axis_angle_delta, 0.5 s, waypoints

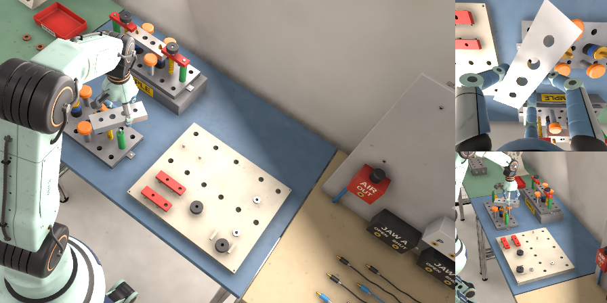R 402 142 167, -2 -1 -100, 48 88 -2, 47, tips 0 -47 147, 16 15 144, -21 14 144. Base. Camera -61 -377 1149, 48 18 -86, 57 -81 16

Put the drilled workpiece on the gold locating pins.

position: -1.9 6.8 1.5; rotation: 0.01 0.02 1.00 50.5; gripper: 3.2; thumb: 0.0 3.1 -0.9; index: -0.1 -2.1 -0.6; middle: -0.2 -1.5 -0.3
base: 0.0 0.0 0.0
